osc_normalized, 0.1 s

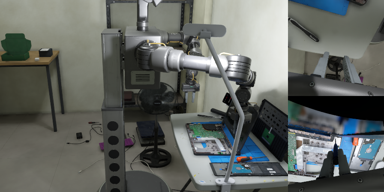R 523 -251 129, -4 -3 -100, 38 -92 1, 11. L 372 216 114, 0 0 -100, -100 -5 0, 33. Base. Camera 0 -1473 803, 4 93 -36, 100 -4 1

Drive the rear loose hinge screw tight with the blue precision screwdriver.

[-0.007, 0.000, 0.002, -0.008, -0.028, 0.294, 1.00, 0.000, 0.000, 0.000, 0.000, 0.000, 0.000, 0.40, 0.000, 0.000, 0.000]
